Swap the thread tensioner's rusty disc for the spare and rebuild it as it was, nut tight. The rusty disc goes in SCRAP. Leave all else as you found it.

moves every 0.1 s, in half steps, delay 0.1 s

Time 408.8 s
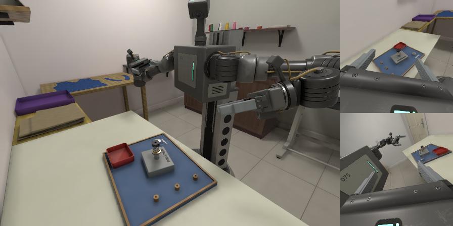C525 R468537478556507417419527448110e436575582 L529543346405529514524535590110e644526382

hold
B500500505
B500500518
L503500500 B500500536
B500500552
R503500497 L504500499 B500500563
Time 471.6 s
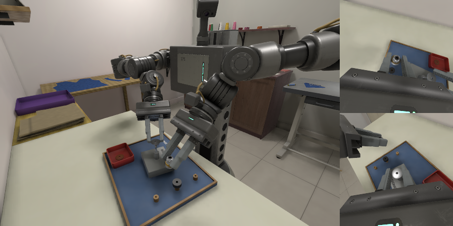C525 R486571352508562422401500490028e441531454 L495568325439566456441500581028e597506344

hold
R500504500
R500510500
R500512500
R500512500
R500512503
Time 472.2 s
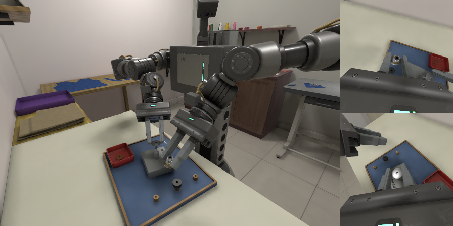C525 R486573352508562422401500490028e441532454 L495568325439566456441500581028e597506344

R500514503
R499514501
R500512500
R500512500
R501512501
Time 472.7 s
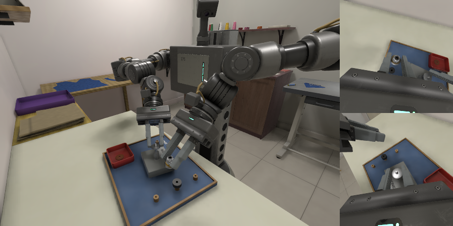C525 R486576352508562422401500490028e440535455 L495568325439566456441500581028e597506344

R500512500
R500512500
R500512500
R501512501
R500512500
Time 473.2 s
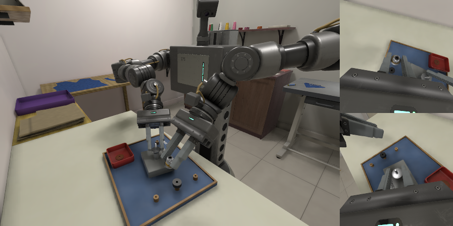C525 R486579352508562422401500490028e440537455 L495568325439566456441500581028e597506344

hold
hold
hold
R500500503500500500512
hold
hold
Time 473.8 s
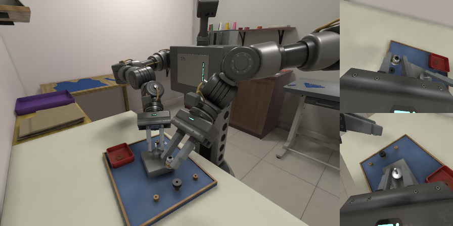C525 R486580352508562422401500490030e440538455 L495568325439566456441500581028e597506344

hold
R500496500
R500484508 L497500508
R497470520 L494500517
R486452538 L488500534
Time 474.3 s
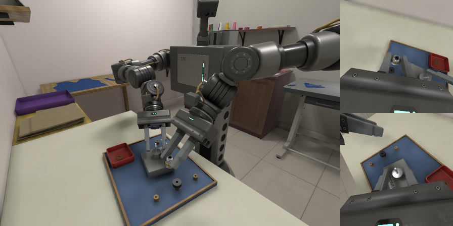C525 R486578353508562422401500490040e439536456 L495568326439566456441500581028e596505344

R471442554 L483500546
R451444571499500499500 L478500553e455474504
R434456581 L476500556
R424472585497500500500 L476500556
R424480582 L477500557
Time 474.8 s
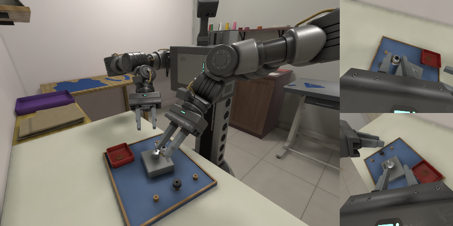C525 R474566370508560421401500490040e424530469 L490568338439566456441500581028e585500345

R441492566 L478500556
R460496545 L478502556
R481500523 L479504550
L483508543e441474516
L489510527
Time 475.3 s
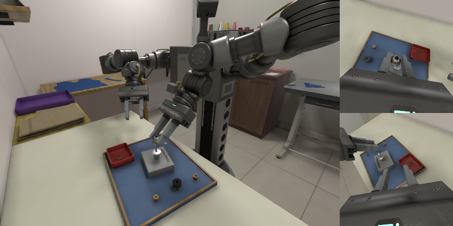C525 R465565380508560420401500490040e416530480 L485569351439566456441500581028e570494348

L495514513
hold
hold
hold
L501500501
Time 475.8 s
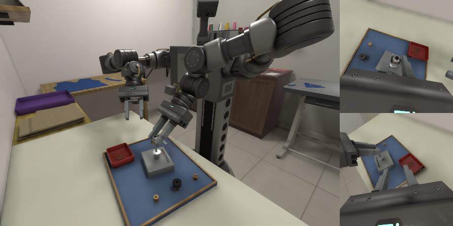C525 R465565380508560421401500490040e417530480 L484571353439566456441500581028e568494348

R500500500
L500504500
L500508500
L500510500
L500512500
L500512500
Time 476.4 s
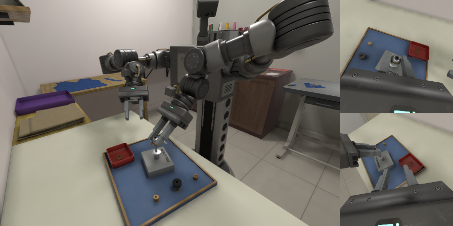C525 R465565380508560421401500490040e417530480 L484572353439566456441500581028e567495348

L500512500
L500512500
L501512501
L501512501
L500512500
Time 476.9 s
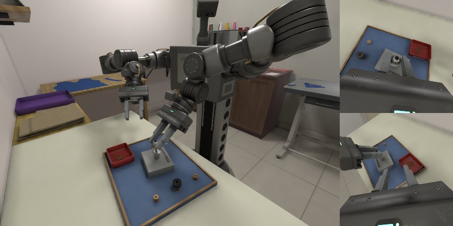C525 R465565380508560421401500490040e417530480 L484576353439566456441500581028e566498347

L500512500
L500512500
L501512501
L500512500
L500508500
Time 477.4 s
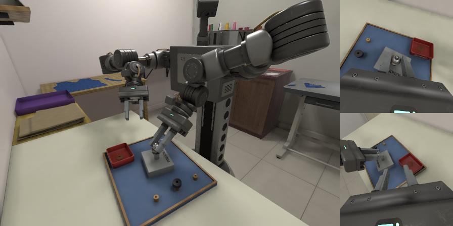C525 R465565380508560421401500490040e417530480 L484579353439566456441500581028e566500346

L500504500
hold
hold
L500500500500500500512
hold
hold
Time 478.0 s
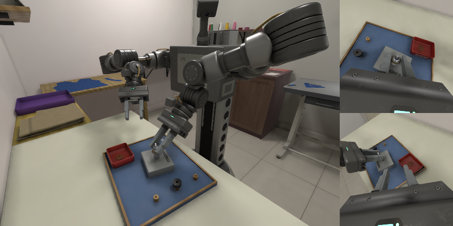C525 R465565380508560421401500490040e417530480 L484580353439566456441500581034e566501346

hold
L501498501
L508486506
L515470510501498499500
L524456508507488499500
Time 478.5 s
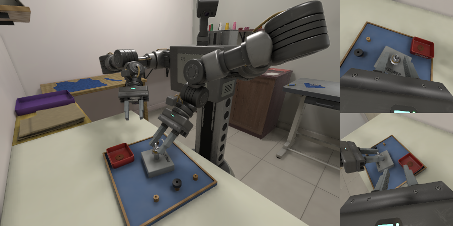C525 R465565380508560421401500490040e417530480 L486577353439566456441500581040e566498347

L531454498516476496495
L529472478527458494500e498444527
L525492460537444493500e494460522
L523508451543434490500
L524512450546432490500
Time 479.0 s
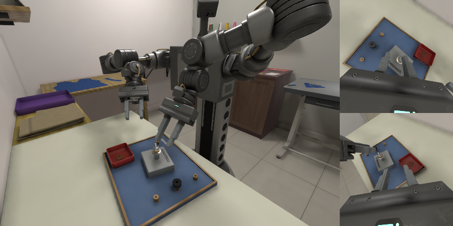C525 R465565380508560421401500490040e417530480 L493572346463582456413486547035e566488351

L524514453546432490500
L523516454544432492500
L521520455543434490500
L518522458544434489500
L520522460543434490500e476524495
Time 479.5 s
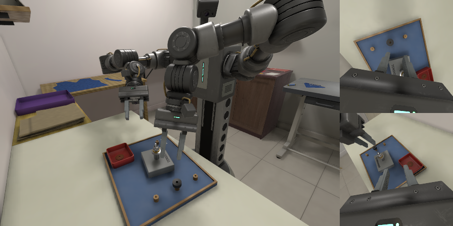C525 R465565380508560421401500490040e417530480 L498576336489596474401486492035e563491350

L518522464541436491500e473526495
L517524468536446494500e475528494
L511526473528458495500
L508530485516476496500
L502530493
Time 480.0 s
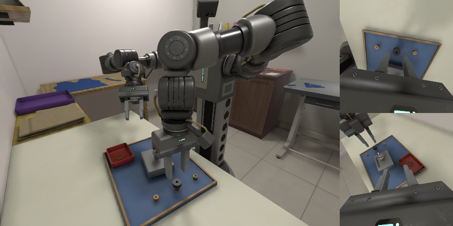C525 R465565380508560421401500490040e417530480 L501582329500600500413499451035e558498349

L500520500501498499500
L500508500
hold
hold
L500510500
L499522501
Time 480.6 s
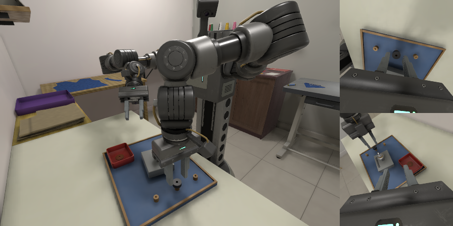C525 R465565380508560421401500490040e417530480 L501585329500600500413500450035e557500348

L500528503
L500526500
L500516500
hold
hold
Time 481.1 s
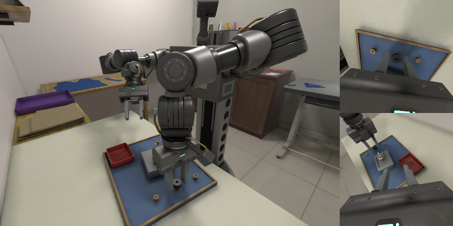C525 R465565380508560421401500490040e417530480 L501591329500600500413500450035e556503347

L500498500500500500483
hold
hold
hold
hold
hold
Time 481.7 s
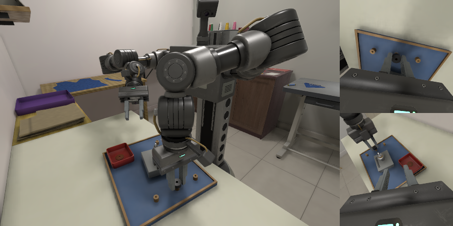C525 R465565380508560421401500490040e417530480 L501591329500600500413500450023e556503347

L501500501499500501492
hold
L500500500500500500500
hold
hold
hold
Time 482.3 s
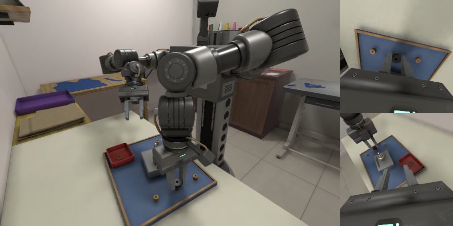C525 R465565380508560421401500490040e417530480 L501591329500600500413500450023e557503347

L501484501
L501468501
L499442501500498500500
L497430506500492500500
L493430512500474500500e495450521
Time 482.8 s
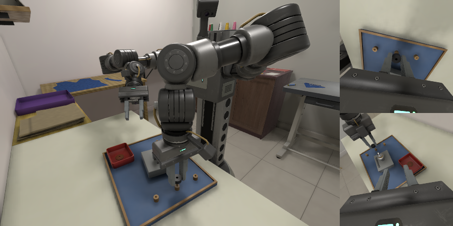C525 R465565380508560421401500490040e417530480 L501583329500600500414500449023e557498349

L489446521500456500500e492456521
L481462529500434500500e487464521
L478476535500420500500e484480515
L476482539501410499500e482480516
L476484542501406499500e483486514
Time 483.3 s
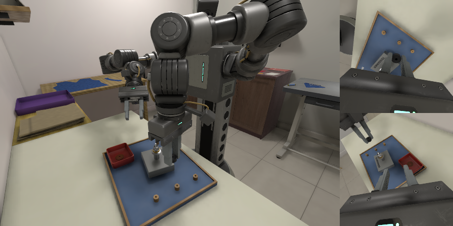C525 R465565380508560421401500490040e417530480 L497572335500600500448500415023e555490354

L475484543500402500500e481482515
L473488544500402500500e483488514
L473490544500402500500e480486516
L473494544500404500500e480492513
L475496540500408500500e481500509
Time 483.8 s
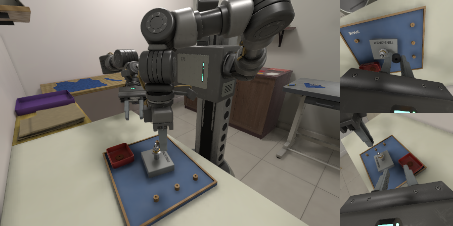C525 R465565380508560421401500490040e417530480 L490569346500600500527500404023e550486357

L478500535501416501500e483508502
L482504528501432501500e486506502
L487506521500450500500e488496508
L492512515500470500500e491498505
L497516508500484500500
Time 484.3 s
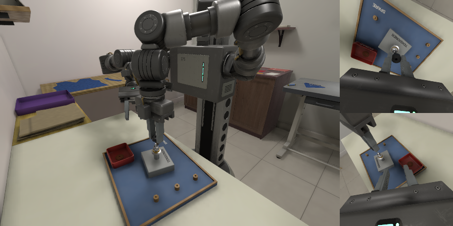C525 R465565380508560421401500490040e417530480 L486570353500600500576500435023e546487359

L500514503
hold
hold
hold
hold
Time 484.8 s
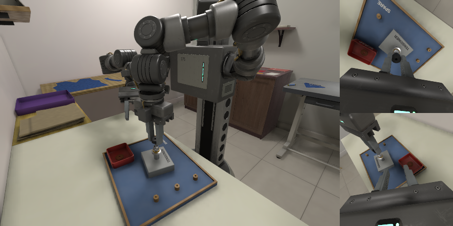C525 R465565380508560421401500490040e417530480 L486572354500600500579500439023e546488358

hold
L500502500
L500506500
L500512500
L500514500
L500512500
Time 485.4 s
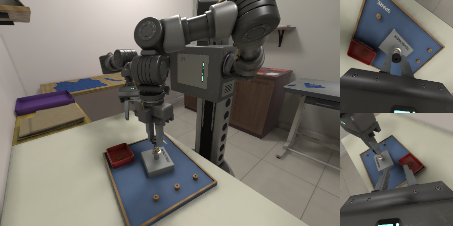C525 R465565380508560421401500490040e417530480 L486573354500600500579500438023e546489358

hold
hold
L500502500500540500500
L500502500500582500500
L500502500500610500500e498478513
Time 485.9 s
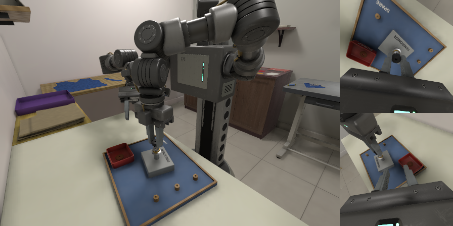C525 R465565380508560421401500490040e417530480 L486574354500600500561500421023e545489358

L500502500500618500500
L500502500500624500500e500490506
L500502500500624500500
L500502500500624500500e501504499
L500502500500622500500
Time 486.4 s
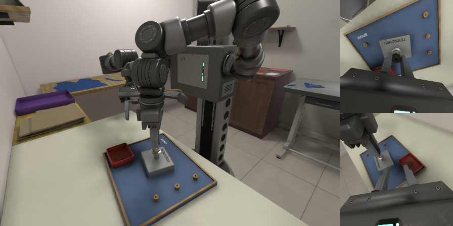C525 R465565380508560421401500490040e417530480 L486574354500600500474500404023e545486360

L500502500500622500500e502506496
L500502500500622500500
L501502501501622499500e502506496
L501502501500622500500
L501502501501624499500e500504497
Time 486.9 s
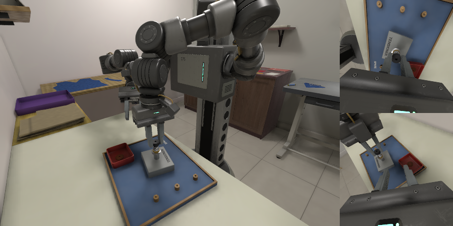C525 R465565380508560421401500490040e417530480 L485574353500600500404500474023e546486360

L501502501501622499500
L501502501501624499500e499504499
L501502501500624500500
L501502501500624500500e500506497
L501502501499622499500
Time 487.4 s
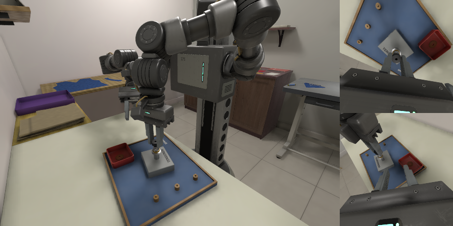C525 R465565380508560421401500490040e417530480 L485574353499600500429500570023e546486360

L501502501500622497500e497506497
L501502501499624499500
L501502501500624500500e500504497
L501502501500622500500
L503502500500622500500e500506497
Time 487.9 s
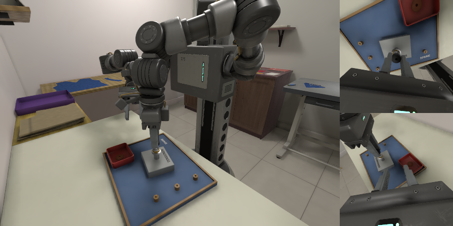C525 R465565380508560421401500490040e417530480 L485574354500600500525500597023e545486360

L503502500499622499500
L503502500500624500500e499506496
L501502499500622500500
L501502499500622500500
L501502499500620500500
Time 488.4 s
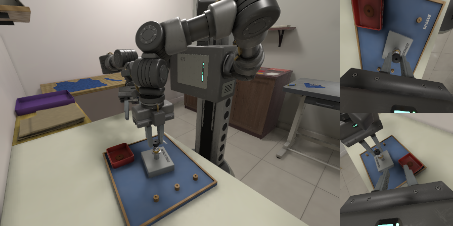C525 R465565380508560421401500490040e417530480 L485574354500600500596500528023e545485360

L500502500500594500500
L500502500500564500510e495478518
L500502500499536501506e492472524
Le494474522
L500502500500480500500
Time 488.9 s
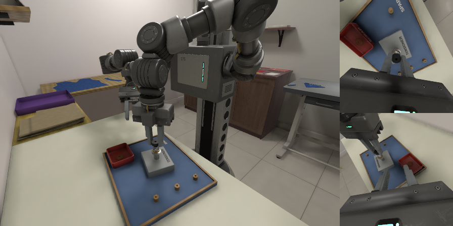C525 R465565380508560421401500490040e417530480 L485575354500600500594500467023e544479365

L500502500500446500500e505518485
L500500500500410500500e509536469
L501498499500390500500e510542466
L501498499500378500500
L500500500500376500500
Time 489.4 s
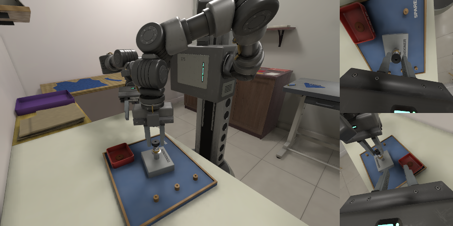C525 R465565380508560421401500490040e417530480 L486575354500600500596500528029e545486359

L499500501500376500500e502516490
L500500500500378500500
L500500500499378499500
L500500500499378499500e499510496
L500500500500376500500e500500500
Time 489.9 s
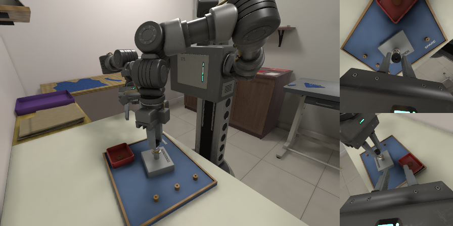C525 R465565380508560421401500490040e417530480 L486575354500600500525500597029e545490357

L501500501500376500500
L501498501500376500500e501502499
L500500500500378500500e500494503
L500500500500378500500
L499500501499376499500e499498501
